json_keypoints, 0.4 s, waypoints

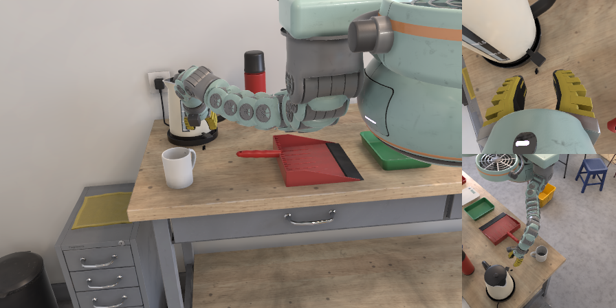R 494 -497 104, -12 -54 -83, -98 21 0, 43. Camera 436 721 593, -2 -90 -44, -100 5 -7
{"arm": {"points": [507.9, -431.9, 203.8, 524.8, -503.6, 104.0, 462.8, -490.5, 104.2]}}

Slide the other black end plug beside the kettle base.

{"arm": {"points": [508.0, -431.6, 167.8, 524.1, -503.2, 67.9, 463.5, -490.3, 68.2]}}
